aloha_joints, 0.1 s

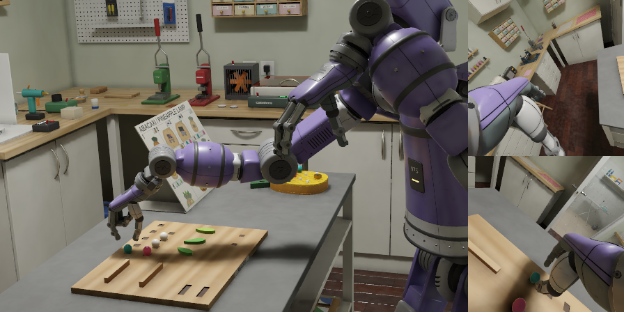R joints 54 23 1 56 4 -65 21, 613 -430 920, 0 0 -100, 84 -54 0, 19, tips 15 23 124, 15 70 125, 7 44 74, -10 40 66. L joints 90 52 -33 119 70 -114 48, 427 234 1281, 0 0 -100, -100 0 0, 96, tips 15 12 123, 21 -106 124, 4 -106 125, -13 -107 122. Torso joints 517. Base. Camera 954 1235 1569, -35 -90 -26, -93 37 -4
[1.573, 0.910, -0.584, 2.078, 1.222, -1.992, 0.837, 1.00, 0.015, 0.012, 0.123, 0.021, -0.106, 0.124, 0.004, -0.106, 0.125, -0.013, -0.107, 0.122, 0.949, 0.394, 0.011, 0.976, 0.065, -1.127, 0.370, 0.20, 0.015, 0.023, 0.124, 0.015, 0.070, 0.125, 0.007, 0.044, 0.074, -0.010, 0.040, 0.066, 0.517, 0.000, 0.000, 0.000]

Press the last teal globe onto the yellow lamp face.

[1.573, 0.910, -0.584, 2.078, 1.222, -1.992, 0.837, 1.00, 0.015, 0.012, 0.123, 0.021, -0.106, 0.124, 0.004, -0.106, 0.125, -0.013, -0.107, 0.122, 0.941, 0.379, 0.008, 0.935, 0.056, -1.078, 0.383, 0.20, 0.015, 0.023, 0.124, 0.015, 0.070, 0.125, 0.007, 0.044, 0.075, -0.010, 0.040, 0.065, 0.517, 0.000, 0.000, 0.000]
